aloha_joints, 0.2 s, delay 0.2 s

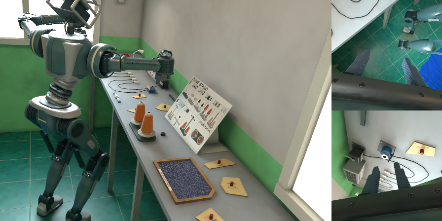R joints 101 64 -105 97 -77 54 -58, 542 -281 155, 37 37 -85, -93 12 -35, 32. L joints 113 70 -96 119 -62 85 -40, 367 232 243, -2 -34 -94, -100 0 2, 72. Torso joints 360. Base. Camera -1265 -1261 861, 82 40 -42, 49 -86 13
[1.973, 1.227, -1.677, 2.074, -1.082, 1.489, -0.699, 0.66, 1.757, 1.122, -1.824, 1.694, -1.352, 0.940, -1.020, 0.29, 0.360, 0.000, 0.000, 0.000]

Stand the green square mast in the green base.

[1.972, 1.227, -1.677, 2.074, -1.082, 1.489, -0.699, 0.66, 1.687, 1.126, -1.793, 1.479, -1.204, 0.950, -0.985, 0.29, 0.360, 0.000, 0.000, 0.000]
